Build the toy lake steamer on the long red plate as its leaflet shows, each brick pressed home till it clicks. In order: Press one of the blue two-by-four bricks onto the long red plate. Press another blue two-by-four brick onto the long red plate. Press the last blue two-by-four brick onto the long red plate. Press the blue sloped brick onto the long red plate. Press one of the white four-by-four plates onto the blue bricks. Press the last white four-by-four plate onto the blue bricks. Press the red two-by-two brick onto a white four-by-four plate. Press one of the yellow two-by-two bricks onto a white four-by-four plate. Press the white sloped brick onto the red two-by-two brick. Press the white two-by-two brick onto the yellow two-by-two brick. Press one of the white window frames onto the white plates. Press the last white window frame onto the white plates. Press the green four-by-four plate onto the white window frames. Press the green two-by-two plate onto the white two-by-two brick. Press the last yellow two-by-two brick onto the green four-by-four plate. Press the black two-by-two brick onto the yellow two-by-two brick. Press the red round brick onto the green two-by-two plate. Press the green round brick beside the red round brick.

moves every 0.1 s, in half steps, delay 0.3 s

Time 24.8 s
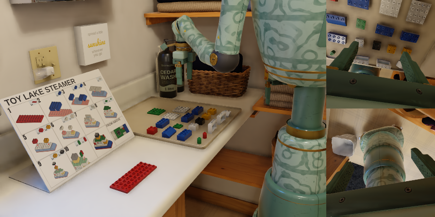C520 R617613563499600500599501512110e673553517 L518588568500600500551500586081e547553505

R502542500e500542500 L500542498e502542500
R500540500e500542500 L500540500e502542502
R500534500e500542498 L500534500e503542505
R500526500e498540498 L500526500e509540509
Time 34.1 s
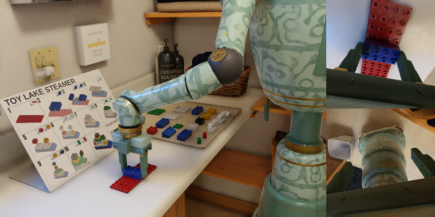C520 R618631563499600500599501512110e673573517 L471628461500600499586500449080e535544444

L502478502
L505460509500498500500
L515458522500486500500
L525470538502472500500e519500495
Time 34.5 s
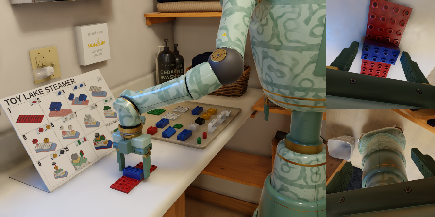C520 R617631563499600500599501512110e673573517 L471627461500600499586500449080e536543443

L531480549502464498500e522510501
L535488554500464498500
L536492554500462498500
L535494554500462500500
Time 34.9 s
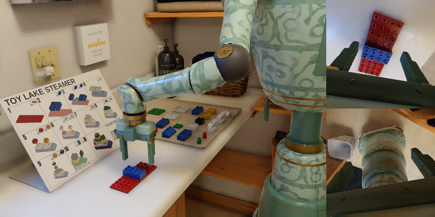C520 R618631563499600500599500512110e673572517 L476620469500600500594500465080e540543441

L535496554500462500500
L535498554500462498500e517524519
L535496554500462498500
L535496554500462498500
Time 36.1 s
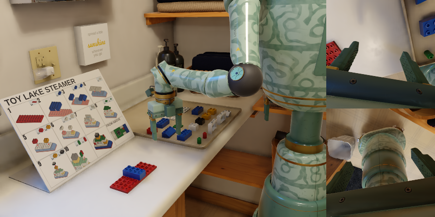C520 R618631563499600500599501512110e673572517 L499617503500600500588500548080e551557454

L535496554500462500500
L535498554500462498500
L533498549500464498500
L530500545500470500500
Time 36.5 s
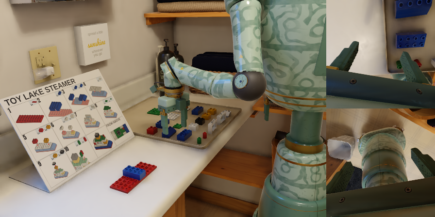C520 R618631563499600500599500512110e673572517 L507616515500600500571500571080e557563463

L523506536500482500500
L516512527500492500500e504508515
L510510514e496502501
hold
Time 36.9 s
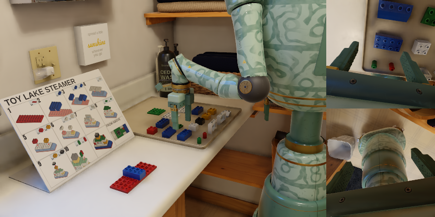C520 R618631563499600500599501512110e673572517 L513616525500600500554500584080e562567472

hold
hold
L500520500
L500542500
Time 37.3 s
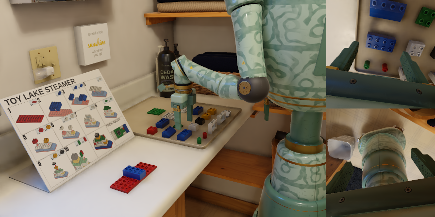C520 R618631563499600500599501512110e673572517 L514618527500600500553500585080e562567473

L500546500
L500540500
L500528500
L500516500
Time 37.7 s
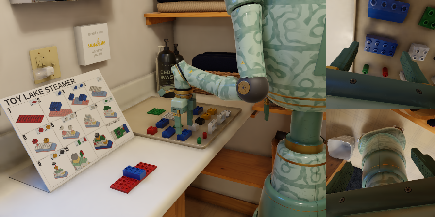C520 R618631563499600500599501512110e673572517 L514623527500600500553500585080e561567472

L500508500
hold
hold
hold
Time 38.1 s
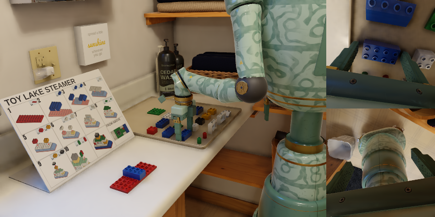C520 R618631563499600500599501512110e673572517 L514629527500600500553500585080e560567471

L500498500500500500460
L500498498500500500460
L500500500500500500460
L502500500500500500490
L499490496500500500490
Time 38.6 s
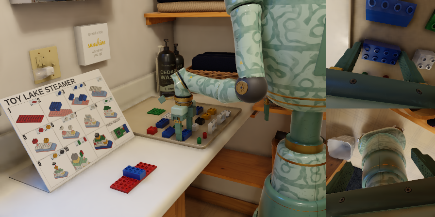C520 R618631563499600500599501512110e673572517 L514629526500600500553500585062e560567471

L494472489500500500490
L483466475500508500500
L474474458500522500500
L466484444500532500500
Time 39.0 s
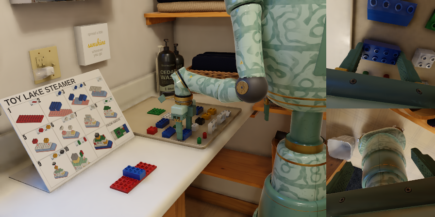C520 R618631563499600500599501512110e673573517 L513626525500600500553500585062e560566471

L460490440500536500500
L460494440500538500500
L462496440500538500500
L462496440500538500500
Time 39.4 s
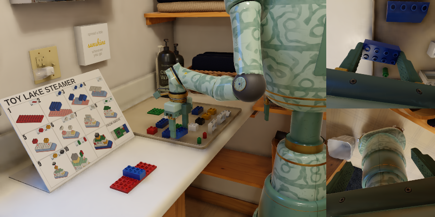C520 R618631563499600500599501512110e673572517 L507622515500600500570500572062e554562460

L460496440500538500500
L462496440500538500500
L462496440500538500500e483466467
L462496440500538502500e484470471
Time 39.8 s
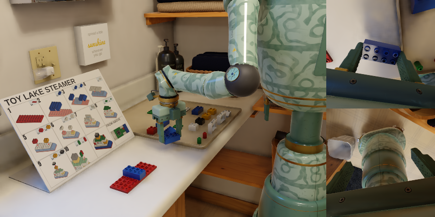C520 R618631563499600500599501512110e673572517 L499622503500600500585500552062e548555452

L462496440500538502500e484470473
L460494440500538500500e481468475
L460496440500538500500e483470479
L462496440500540502500e492482489
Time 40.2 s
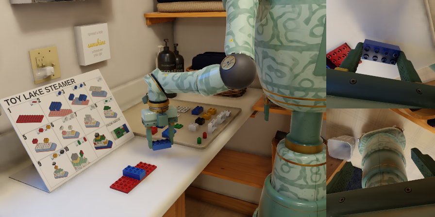C520 R618631563499600500599501512110e673573517 L490621489500600500598500522062e543546443

L463496438500540502500e500496498
L462496440500538500500e496498499
L462496440500538500500e493502503
L462496440498538502500e493504505
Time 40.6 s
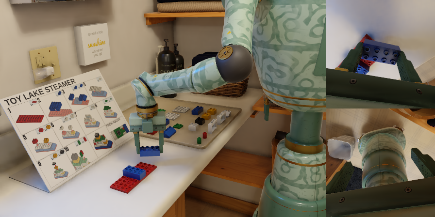C520 R617631563499600500599501512110e673572517 L481620475500600500600500492062e540542441

L462498440498538502500e486498502
L466500444500536502500
L469502451500532502500
L478508460498522500500
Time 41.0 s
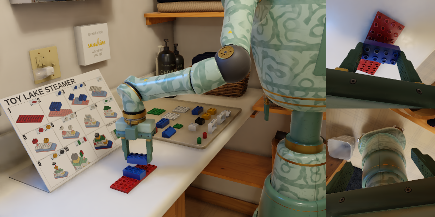C520 R617631563499600500599501512110e673572517 L474619464501600500595500468062e539542441

L483516475
L492516489500502502500
hold
hold
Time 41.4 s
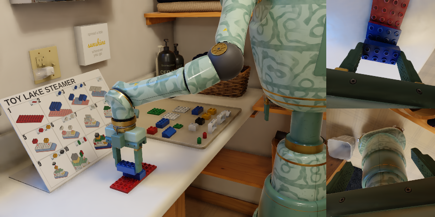C520 R618631563499600500599501512110e673573517 L467622454501600500586499450062e534541442

hold
hold
L500506498
L500512500
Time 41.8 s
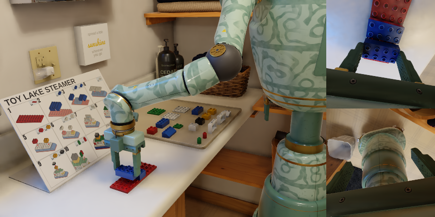C520 R618631563499600500599501512110e673573517 L467622454500600500586500450062e534541442

L500514502
L502514502
L502510502
L502506500
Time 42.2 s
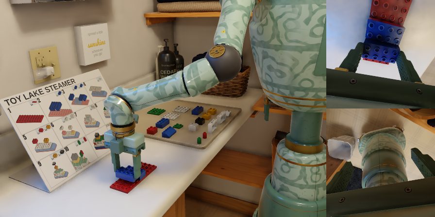C520 R618631563499600500599501512110e673573517 L467625454500600500586500449062e533542443

L500504500
L500504500
L500508500
L500512500
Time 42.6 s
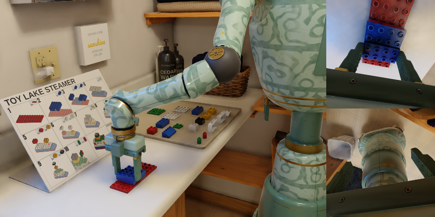C520 R618631563499600500599501512110e673573517 L467626454500600500586500450062e533543444

L500518500
L500522500
L500524500
L500522500
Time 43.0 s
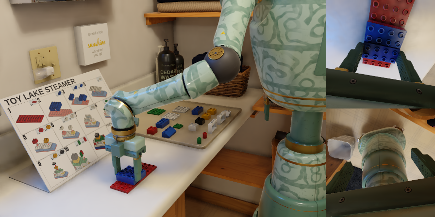C520 R618631563499600500599501512110e673572517 L467627454499600500586500450062e533544444

hold
hold
L500512500
L500504500
L500502500
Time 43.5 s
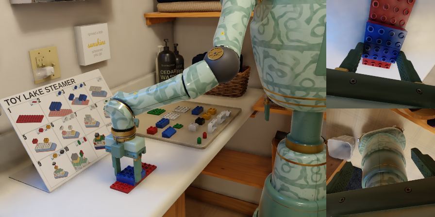C520 R618631564499600500599501512110e673572517 L467627454500600499586500450062e532544445

hold
hold
L502502500500500500518
hold
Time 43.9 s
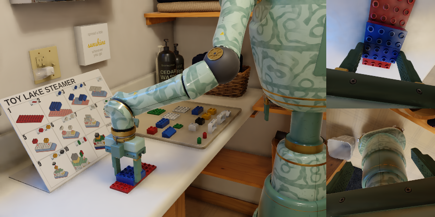C520 R618631563499600500599501512110e673573517 L467627454500600499586500449062e533544444

hold
hold
L500486502
L501466506
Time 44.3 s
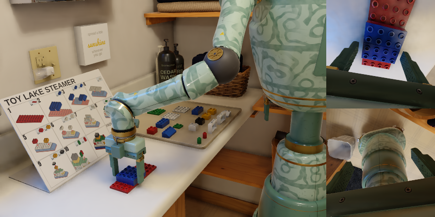C520 R617631563499600500599501512110e673573517 L467628454500600499586500449080e533544444

L507458523500492500500e510490487
L513464548500478498500e511498496
L518474571500468498500e506506503
R500500500 L520486584500464500500
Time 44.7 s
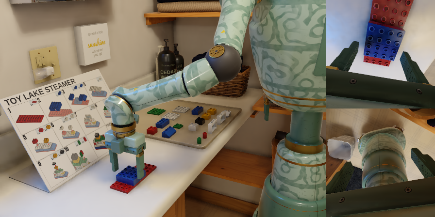C520 R617631563499600500599501512110e673573517 L467623455500600499587500450080e533542443

L521494588500462500500
L522496586502460498500
L520496586502460498500e494524525
L522496586500462500500e494528529
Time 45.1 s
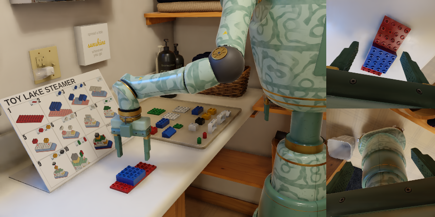C520 R618631563499600500599500512110e673573517 L472618473500600499597500476080e535544444

L522496586500462500500e491528531
L522496586500462498500e491528535
L522496586502462498500e490530541
L520496586500462500500
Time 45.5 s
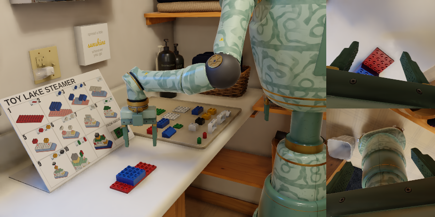C520 R618631563500600500599500512110e673572517 L476618489500600499600500501080e534548448

L520496586500460500500
L522496584500460498500
L522498584500462498500e493532558
L522496586500462500500e499534563
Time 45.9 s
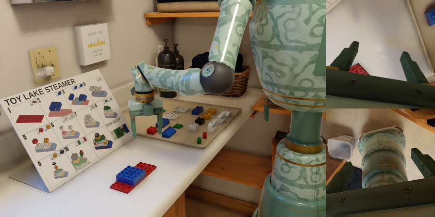C520 R618631563499600500599501512110e673572517 L481617508500600499595500530080e532554456

L522496586502462500500e499532564
L522496586502462500500e500528567
L522498584500462500500e503526573
L522496586500460500500
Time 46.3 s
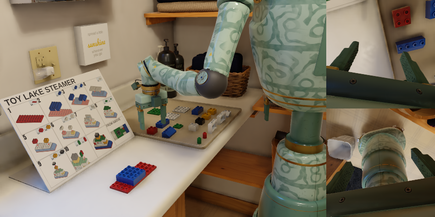C520 R618631563499600500599501512110e673573517 L486616529500600500581500559080e531563472

L520496582500462500500
L519498576500466500500
L517504561500474500500
L512510544502486500500
